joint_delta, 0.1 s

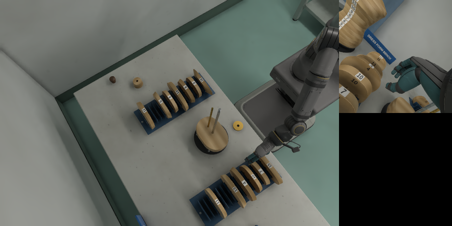R joints -16 26 16 115 59 -37 -44, 550 195 186, 42 -1 -91, 91 -1 42, 25, tips 13 21 105, 18 58 105, 3 58 106. Torso joints 484. Base. Camera 898 231 1302, -15 -33 -93, -84 54 -6

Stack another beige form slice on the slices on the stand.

R490575512318844560141499t500500500i500500500 B500500500
